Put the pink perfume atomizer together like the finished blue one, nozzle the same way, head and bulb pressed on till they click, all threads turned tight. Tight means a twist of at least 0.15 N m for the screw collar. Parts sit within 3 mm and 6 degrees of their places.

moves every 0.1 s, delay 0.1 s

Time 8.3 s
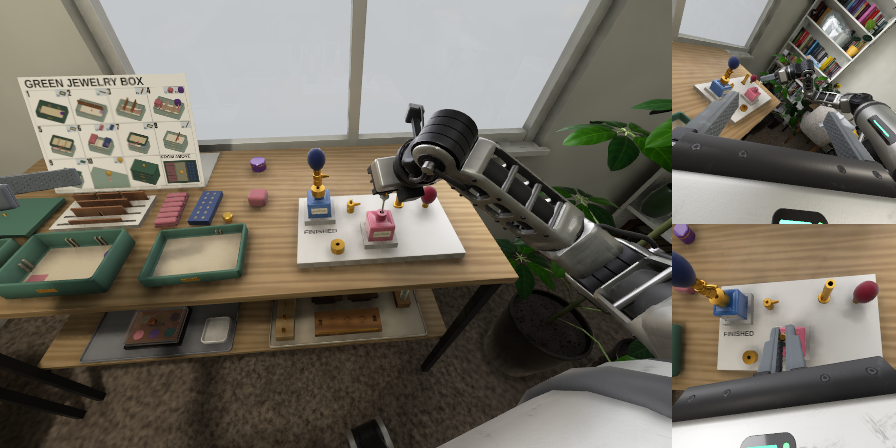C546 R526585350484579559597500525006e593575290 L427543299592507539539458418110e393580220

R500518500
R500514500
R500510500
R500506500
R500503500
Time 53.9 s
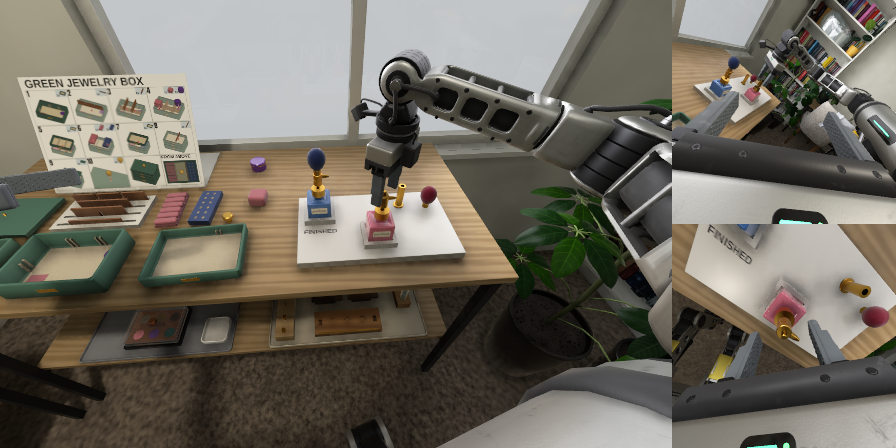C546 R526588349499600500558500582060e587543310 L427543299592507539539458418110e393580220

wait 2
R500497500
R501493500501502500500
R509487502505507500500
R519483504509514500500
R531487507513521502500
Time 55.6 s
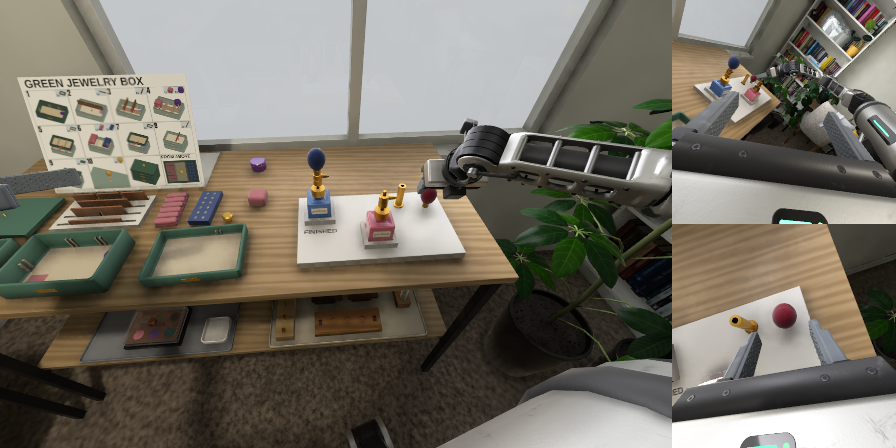C546 R560600368503580560600499496062e612543289 L427543299592507539539458418110e393580220

hold
R500501500500500500500
hold
hold
R500503503500500500494
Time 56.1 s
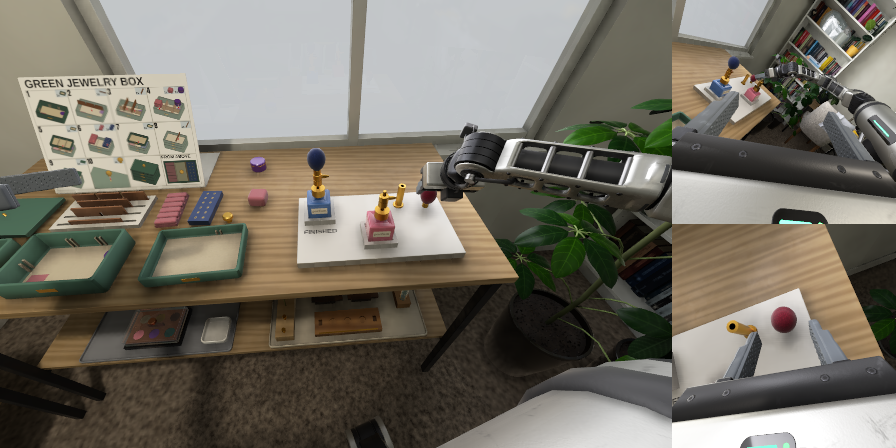C546 R560601369504579561600500494062e612544289 L427543299592507539539458418110e393580220

R500508506
R501515511
R501519514
R500519515
R501517514
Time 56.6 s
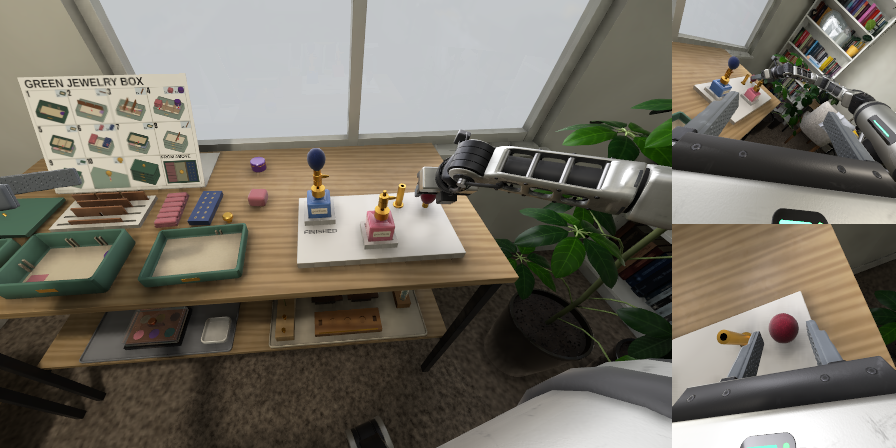C546 R560608374504580560600500494056e609547291 L427543299592507539539458418110e393580220

R501513510
R500508506
R500503503
hold
hold
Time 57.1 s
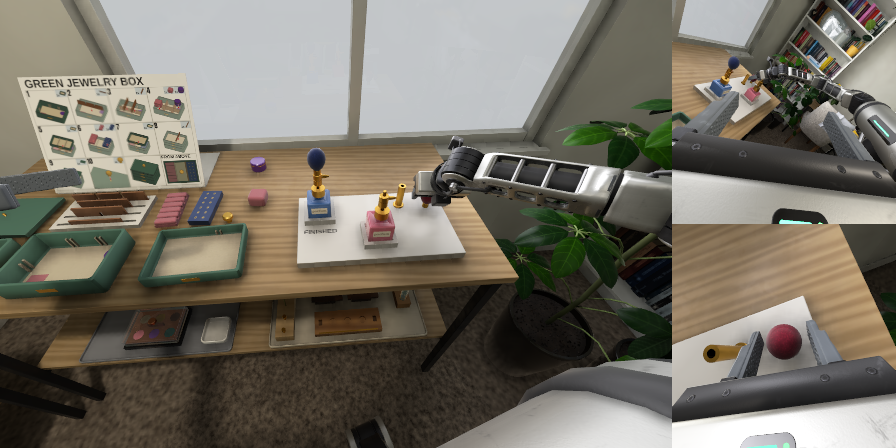C546 R561613378504580561600500494056e606551294 L427543299592507539539458418110e393580220

hold
R500500500500500500460
R500500500500500500460
R499500500500500500460
R499500500500500500490
R500500500500500500490
R500499500500500500490
R500496500
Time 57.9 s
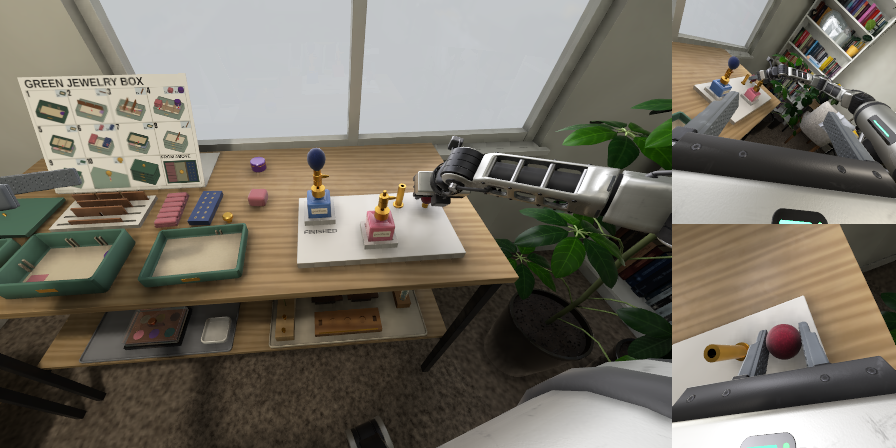C546 R560613378504579561600500494038e606551294 L427543299592507539539458418110e393580220

R500492500
R499483499
R498472498500498500500e506487498
R494463495500496500500e507483498
R487460491500495500500
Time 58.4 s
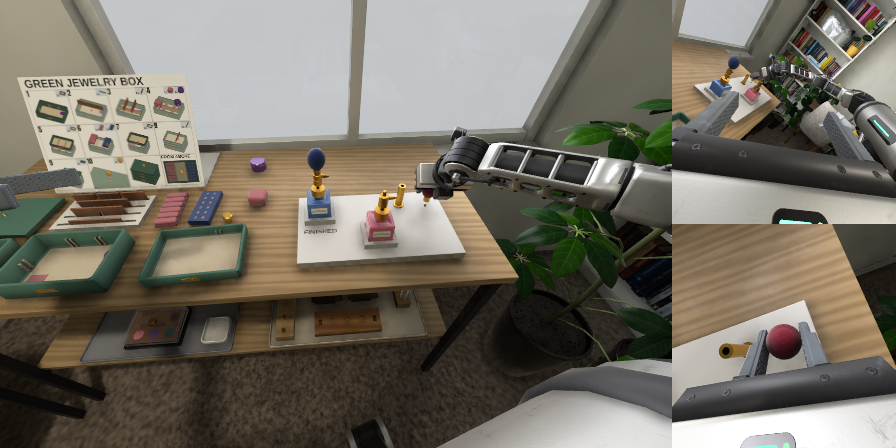C546 R560606378503579561600500495038e607548293 L427543299592507539539458418110e393580220

R479461485499493500500
R473465480499492500500
R469469477500492500500
R465474475500492500500
R463477473500492500500
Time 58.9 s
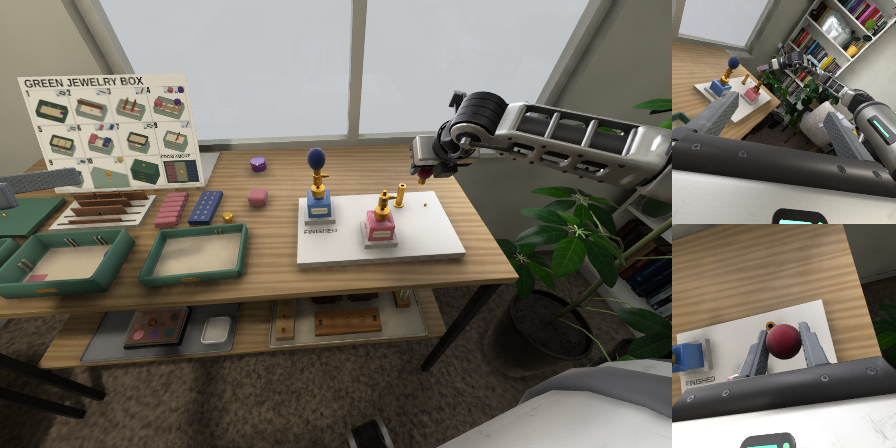C546 R548586369495580560600500508038e609542293 L427543299592507539539458418110e393580221

R462480472500492500500
R464485473500492500500
R467490475500493501500
R475496481500494501500
R485500489
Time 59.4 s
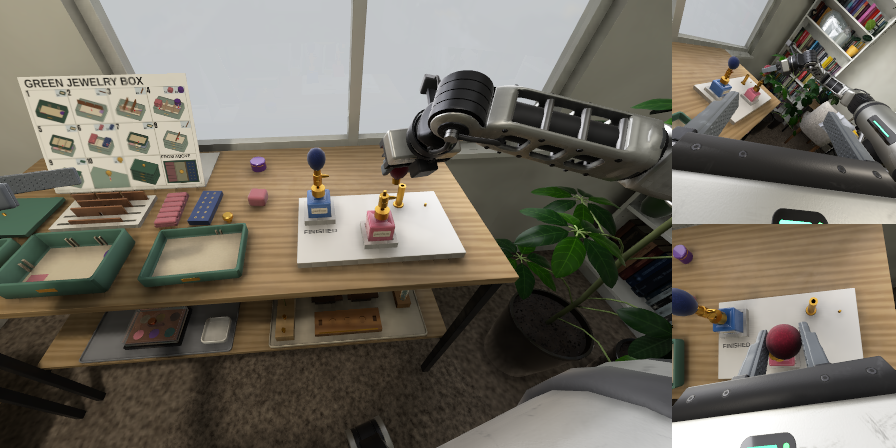C546 R529576355487579559598500522038e604543298 L427543299592507539539458418110e393580221

R494502496
R498502498
hold
hold
R500500501
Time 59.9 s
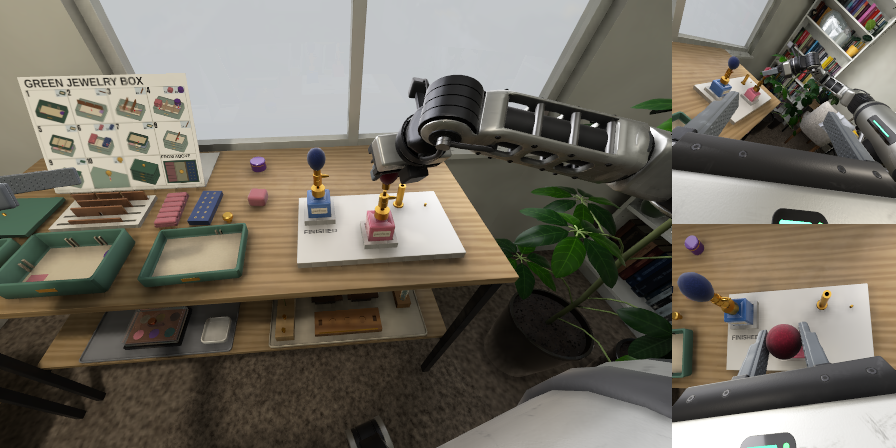C546 R525577352484579559597500525038e603544299 L427543299592507539539458418110e393580220

R500501501
hold
R500504500501499499500
R500506500
R500507500
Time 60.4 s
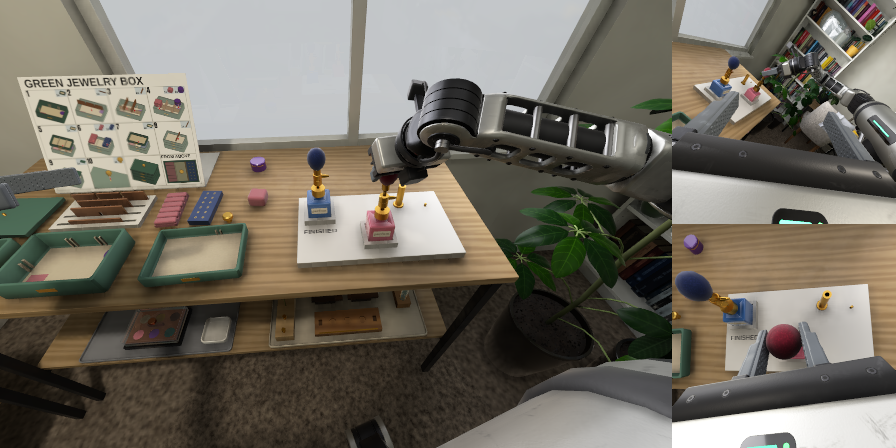C546 R525578352485579559597500526038e603544299 L427543299592507539539458418110e393580220

R500505500
R500504500
hold
hold
R500500500
hold
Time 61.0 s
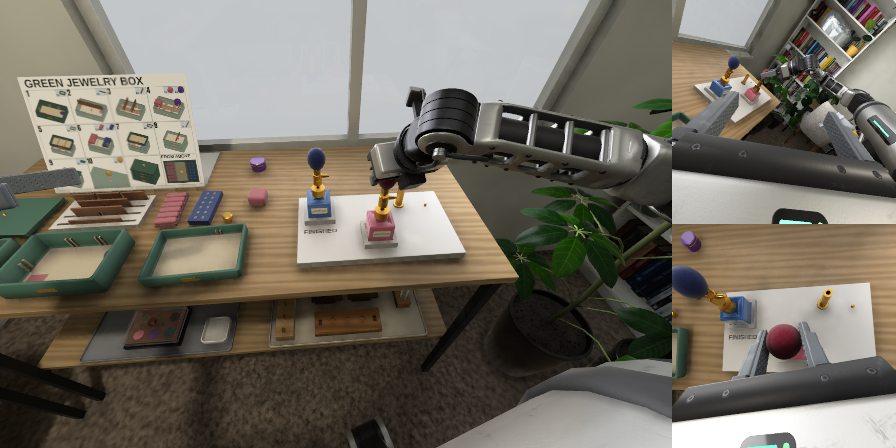C546 R525580352485579559597499526038e603545299 L427543299592507539539458418110e393580221

R500502500
R500504500
R500508500
R500511500e501500499
R501513500
R501516500
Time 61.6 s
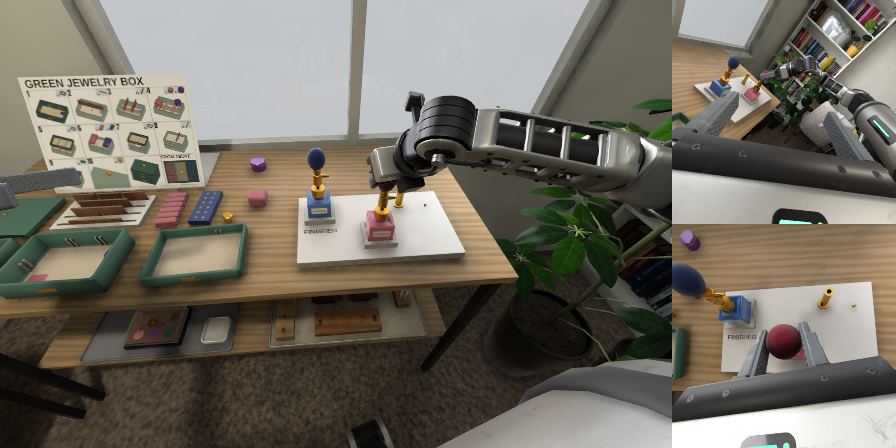C546 R525581352484578560597499526038e603545299 L427543299592507539539458418110e393580221

R501514501
R500511501
R500508501
R500504501
R500502501
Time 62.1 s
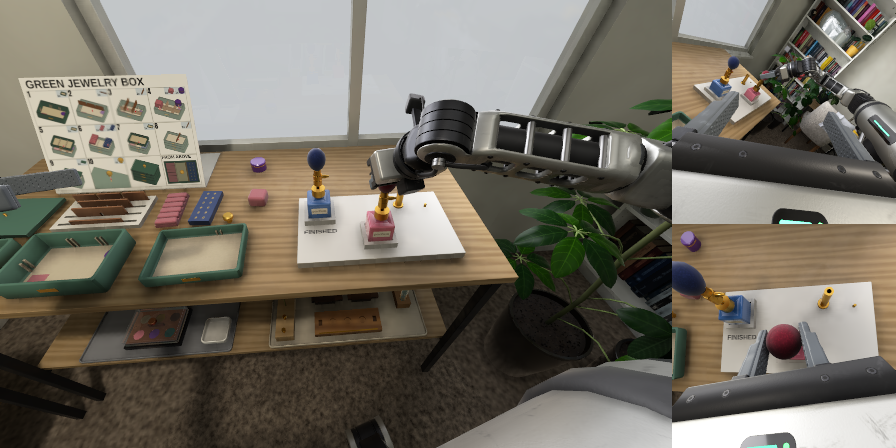C546 R525582352484578560597499526038e603545299 L427543300592507539539458418110e393580221

hold
hold
R500500500
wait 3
R500500500500500500528
hold
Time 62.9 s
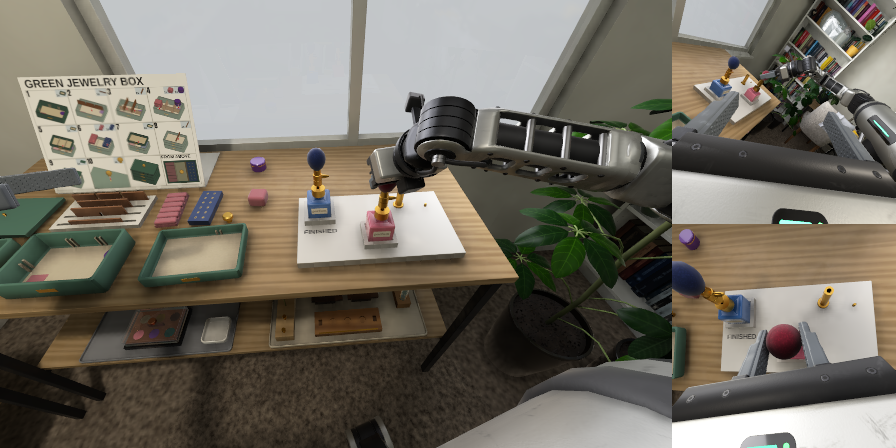C546 R525582352485579560597499526038e603545299 L427543299592507539539458418110e393580220

hold
hold
hold
R501497498
R502492494
R503484489
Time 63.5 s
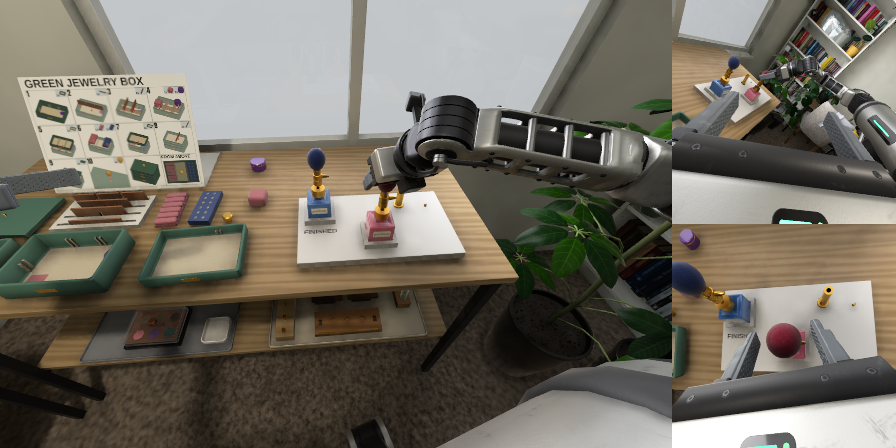C546 R525581351485579559597499526066e603544299 L427543299592507539539458418110e393580220

R504477485
R505470483
R504465484
R503463485
R503467487
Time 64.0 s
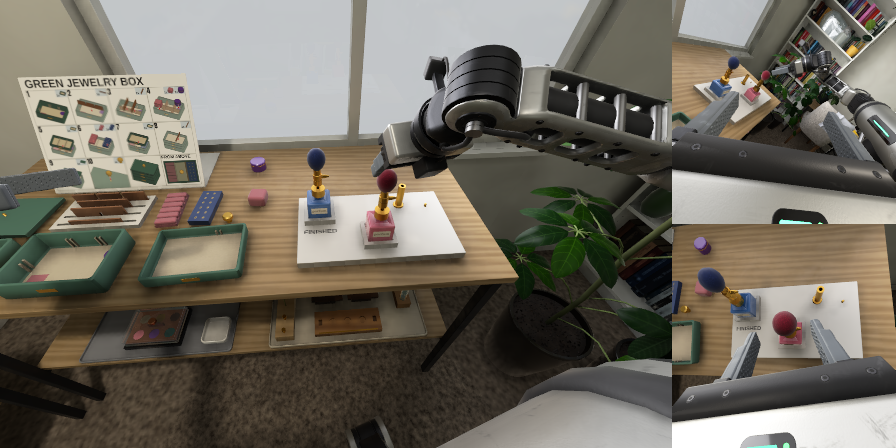C546 R527566343484579560597500526066e605540298 L427543299592507539539458418110e393580220

R503476490
R502486494
R501494498
hold
hold
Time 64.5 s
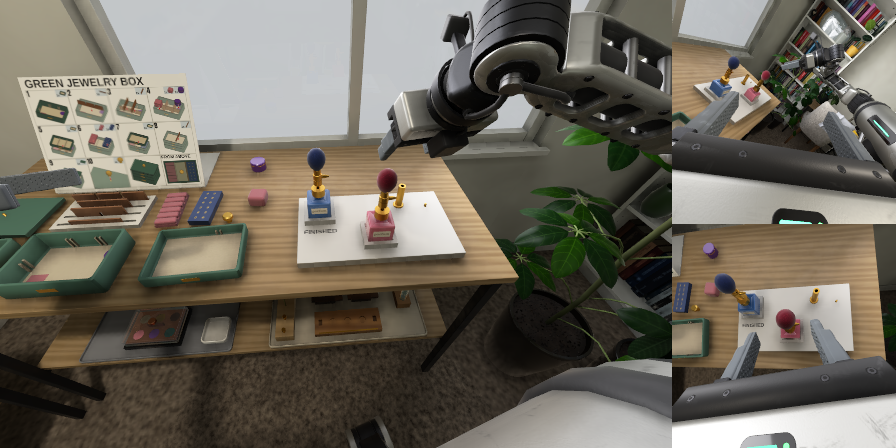C546 R529557339485579560597499526066e605536298 L427543299592507539539458418110e393580220

hold
hold
hold
hold
hold
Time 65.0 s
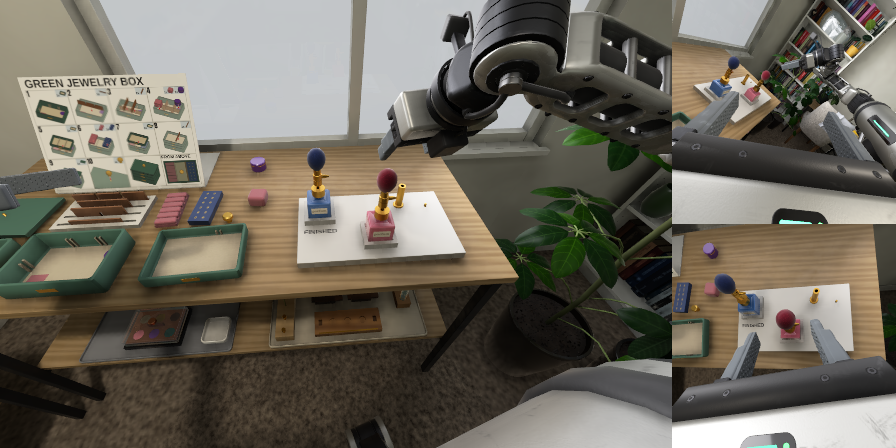C546 R529557339485579560597499526066e605536298 L427543299592507539539458418110e393580220

hold
hold
hold
hold
hold
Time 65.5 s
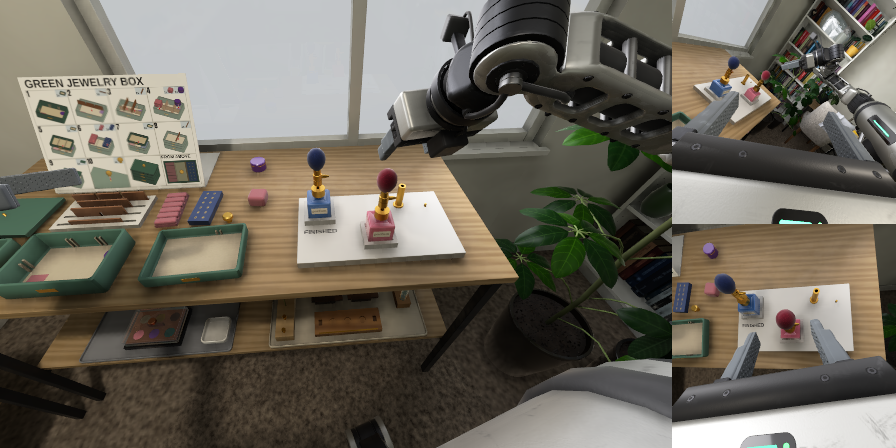C546 R529557339485579560597499526066e605536298 L427543299592507539539458418110e393580220

done
